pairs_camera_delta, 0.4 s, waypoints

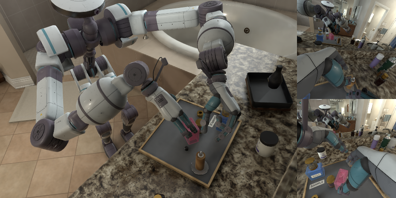R 136 77 874, 56 48 67, 30 64 -71, 95, tips 22 0 154, 30 115 155, 6 115 154. L 211 111 781, -41 90 16, -75 -44 49, 15, tips 22 -33 153, 23 -83 155, 8 -55 93. Camera 809, -10 -71 -69

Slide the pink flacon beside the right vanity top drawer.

R: position x=+26 y=+42 z=+52 rotation rx=+0.1 ry=+0.3 rz=+0.4 grip=-1 thumb thumb_x=+0 thumb_y=+1 thumb_z=+0 index index_x=+0 index_y=+0 index_z=+0 middle middle_x=+0 middle_y=+0 middle_z=+0 | L: position x=+0 y=+0 z=+0 grip=+1 thumb thumb_x=+0 thumb_y=+1 thumb_z=+0 index index_x=+0 index_y=+0 index_z=+0 middle middle_x=+0 middle_y=+0 middle_z=+0
